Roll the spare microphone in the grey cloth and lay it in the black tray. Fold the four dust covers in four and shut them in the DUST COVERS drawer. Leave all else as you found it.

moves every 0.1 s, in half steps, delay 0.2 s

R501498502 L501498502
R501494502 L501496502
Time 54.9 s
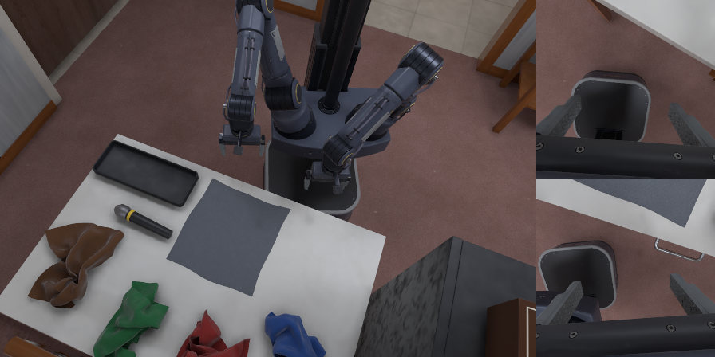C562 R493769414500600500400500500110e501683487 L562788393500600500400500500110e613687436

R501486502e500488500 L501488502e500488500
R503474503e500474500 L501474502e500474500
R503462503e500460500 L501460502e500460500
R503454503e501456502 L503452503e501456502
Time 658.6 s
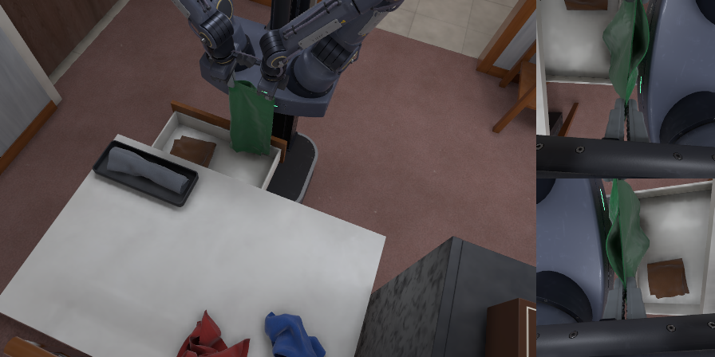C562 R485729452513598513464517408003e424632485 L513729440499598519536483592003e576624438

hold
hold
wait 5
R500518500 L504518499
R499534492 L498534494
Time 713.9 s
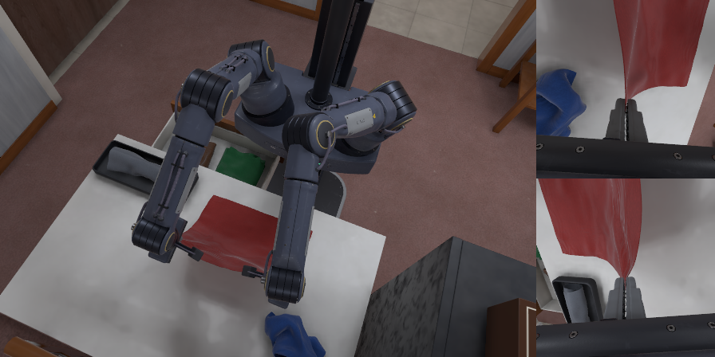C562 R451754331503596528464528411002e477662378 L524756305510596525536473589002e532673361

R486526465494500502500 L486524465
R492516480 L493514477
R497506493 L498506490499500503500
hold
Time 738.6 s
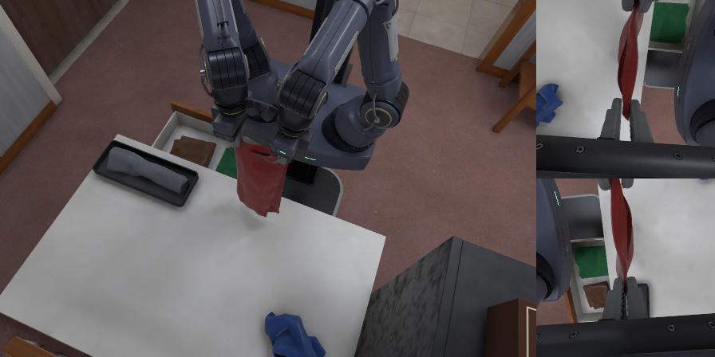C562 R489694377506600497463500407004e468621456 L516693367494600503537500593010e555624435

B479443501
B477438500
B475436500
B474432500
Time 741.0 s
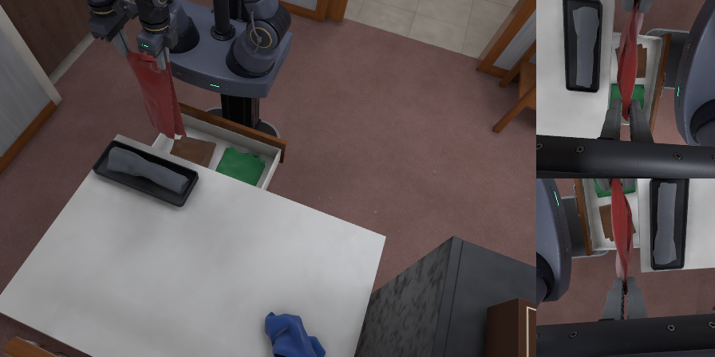C562 R415694445507600497464500407004e395621522 L441693434494600503537500593010e482624501

hold
hold
hold
hold
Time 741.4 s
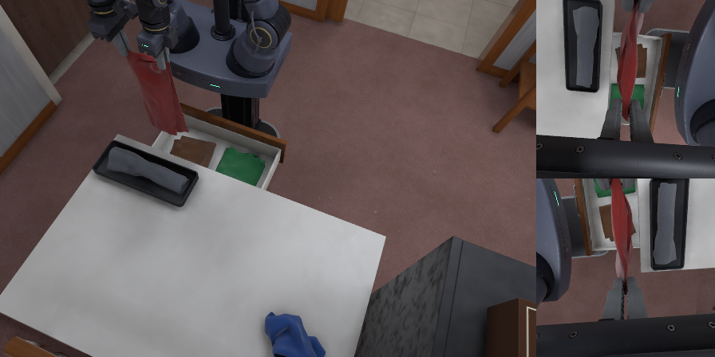C562 R415694445506600497464500407004e395621522 L441693434494600503537500593010e482624501

hold
hold
hold
hold
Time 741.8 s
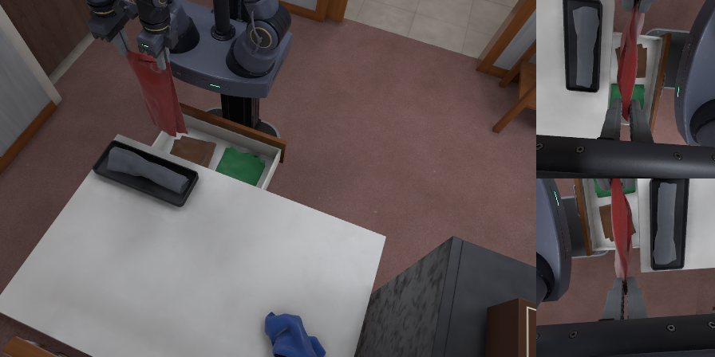C562 R415694445506600497464500407004e395621522 L441693434494600503537500593010e482624501

hold
hold
hold
R523504515504500499500 L525506514504500499500e502502512
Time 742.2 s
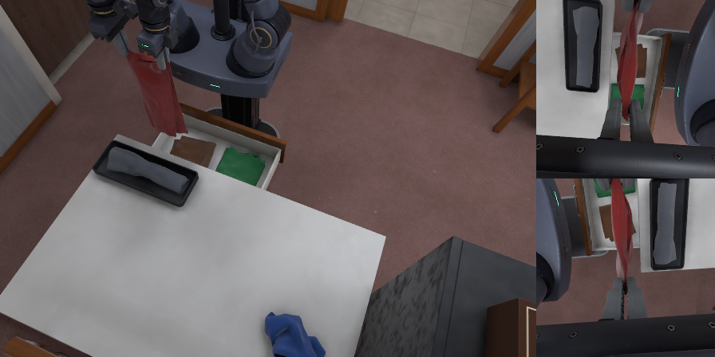C562 R415694445506600497464500407004e395621522 L441693434494600503537500593010e482624501

R544510526507502497500 L544512526507500497500
R553516533509502496500 L553518531507500497500
R549520532509500496500 L549522532509502496500
R541526534509500496500 L541528534509502496500
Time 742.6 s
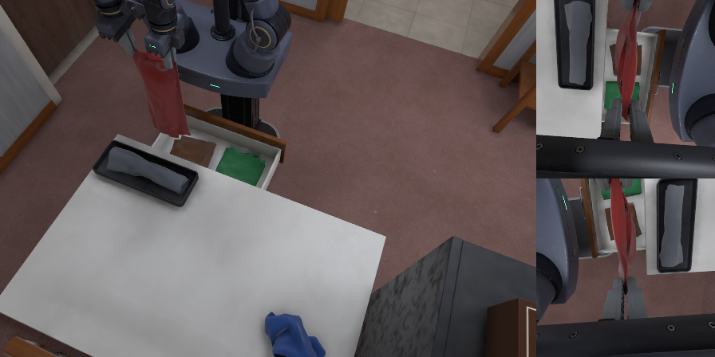C562 R421696449508600501463504407004e395621521 L448695438495600506537496593010e485624504

R533530536509502496500 L533530535509500496500
R523536538507502497500 L525536537507500497500
R520542540505500496500 L520542540506500498500
R517548538503500497500 L515550539503500497500
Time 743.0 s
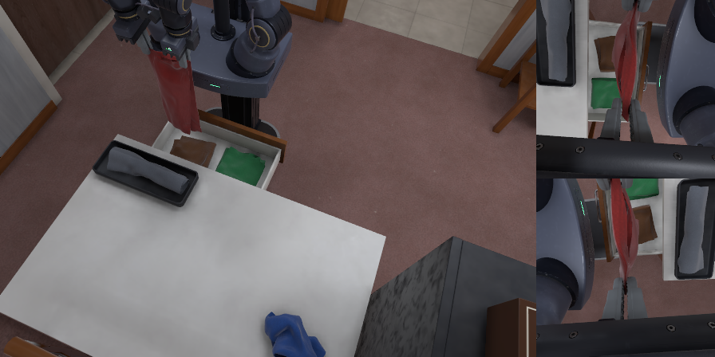C562 R428702456510599508463511408004e395621521 L455702445497599513537489592010e489623506

R514554537504500499500 L516556537503500497500e508498503
R513560534506500498500 L515560533504500499500e507496495
R513562529506500498500 L513562529504500500500e497498493
R512570525 L512568525504500499500e480504493
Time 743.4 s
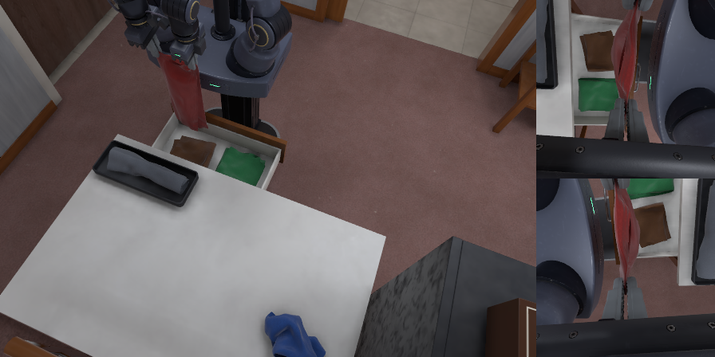C562 R431713463512599510463514408004e396620521 L458713452499599516537486592003e490623507

R509572522502500499500 L509572522e478502481
R507570519502500499500 L507570519502500499500e475502473
R507566512502500499500 L507566512502500499500e468506474
R505554507 L505554507e465510477
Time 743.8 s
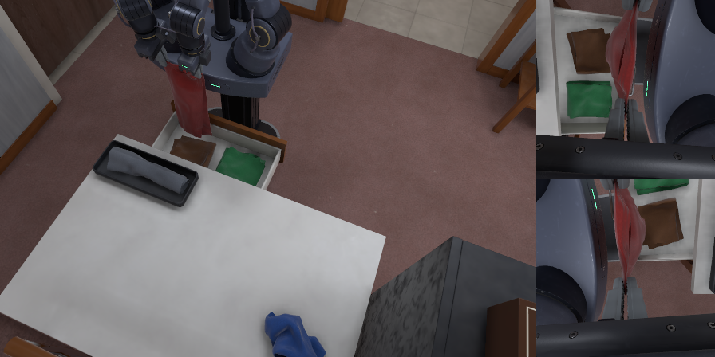C562 R433728468513598513463517409004e398620513 L460728457500598518537483591003e485624504

R501540502 L503540501e469510482
R500530500 L500530500
R499528496 L499528496
R493524481 L494524483
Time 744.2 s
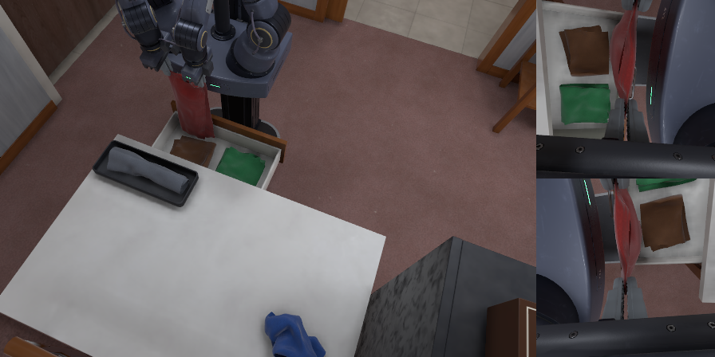C562 R433738468513598513463517409004e401621505 L460738457500598518537483591003e478626500

R488522468 L490522468
R486516463 L486516463
R487512466 L487512466
R488510470 L488510470
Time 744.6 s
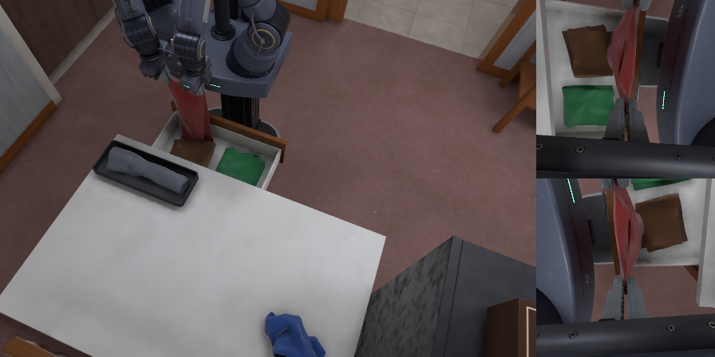C562 R431742463513598513463517409004e402623497 L458743452500598519537483591003e471628493

R491512471 L489512472
R490520469 L488518468
R487528466498500501500 L486528465499500503500
R486534463 L486536463
